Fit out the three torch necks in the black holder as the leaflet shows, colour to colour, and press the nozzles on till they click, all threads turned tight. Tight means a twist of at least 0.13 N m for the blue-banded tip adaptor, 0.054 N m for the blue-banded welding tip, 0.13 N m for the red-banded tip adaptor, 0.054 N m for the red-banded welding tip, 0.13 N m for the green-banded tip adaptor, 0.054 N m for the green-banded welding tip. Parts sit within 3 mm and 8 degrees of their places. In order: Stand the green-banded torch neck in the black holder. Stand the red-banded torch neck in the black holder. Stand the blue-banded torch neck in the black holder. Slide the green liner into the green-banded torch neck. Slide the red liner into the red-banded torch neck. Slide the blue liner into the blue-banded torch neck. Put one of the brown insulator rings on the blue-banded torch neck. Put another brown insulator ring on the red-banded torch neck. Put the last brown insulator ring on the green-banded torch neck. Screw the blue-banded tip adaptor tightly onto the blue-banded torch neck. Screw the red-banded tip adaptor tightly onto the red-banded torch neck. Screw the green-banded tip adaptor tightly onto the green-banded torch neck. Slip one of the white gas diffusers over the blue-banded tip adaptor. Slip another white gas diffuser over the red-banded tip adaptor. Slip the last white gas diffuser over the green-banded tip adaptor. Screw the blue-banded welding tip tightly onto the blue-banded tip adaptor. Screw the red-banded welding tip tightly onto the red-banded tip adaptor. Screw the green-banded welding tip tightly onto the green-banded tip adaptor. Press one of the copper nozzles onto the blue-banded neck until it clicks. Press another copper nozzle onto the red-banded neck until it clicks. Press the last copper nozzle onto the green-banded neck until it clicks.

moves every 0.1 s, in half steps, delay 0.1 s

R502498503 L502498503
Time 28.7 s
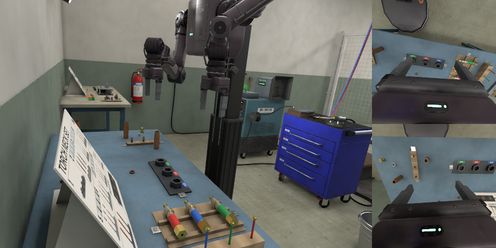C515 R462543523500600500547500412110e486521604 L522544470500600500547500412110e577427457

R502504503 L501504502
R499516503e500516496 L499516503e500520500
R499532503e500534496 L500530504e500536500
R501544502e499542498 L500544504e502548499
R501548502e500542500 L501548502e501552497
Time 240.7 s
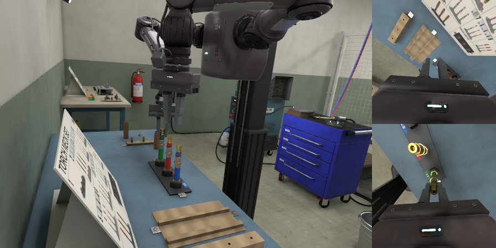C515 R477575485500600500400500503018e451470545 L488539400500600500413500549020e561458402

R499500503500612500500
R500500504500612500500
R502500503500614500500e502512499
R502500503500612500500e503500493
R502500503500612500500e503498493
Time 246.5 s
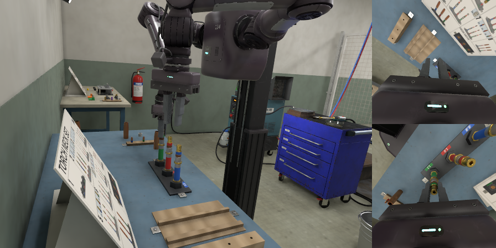C515 R477575485500600500474500404018e456457538 L488539400500600500413500549020e561458402

R502500503500602500500
R500500504499612498500
R500500504499614498500
R502500503500614500500
R502500503500612500500
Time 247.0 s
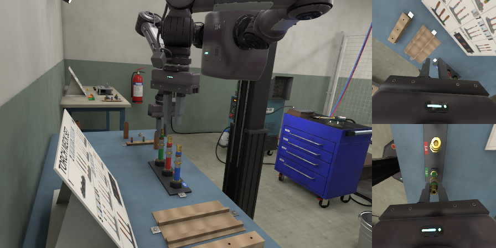C515 R477575485500600500408500461018e452466543 L488539400500600500413500549020e561458402

R502500503500612500500
R501500502500612500500
R501500502500612500500
R500500504500612500500e498530511
R500500504500612500500e499512506
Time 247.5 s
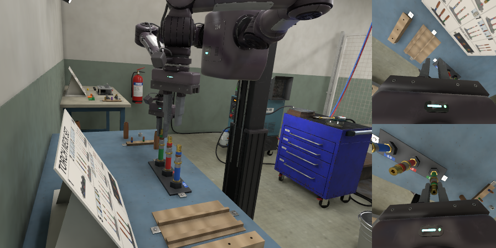C515 R477575485500600500422500563018e450477547 L488539400500600500413500549020e561458402

R502500503500614500500e502506496
R502500503500614500500e503498493
R502500503500612500500e502502496
R502500503500612500500e503500493
R500500504502612499500e502504496
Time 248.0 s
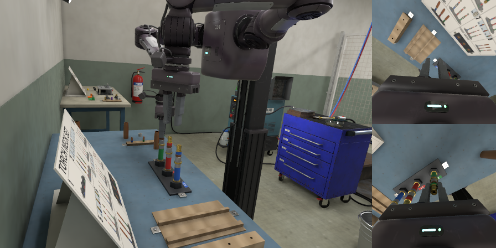C515 R477575485500600500519500598018e450478548 L488539400500600500413500549020e561458402

R500500504502612499500e502504496
R502500503500612500500e503500493
R502500503500612500500e503500493
R502500503500614500500e503498493
R502500503500614500500e502506499
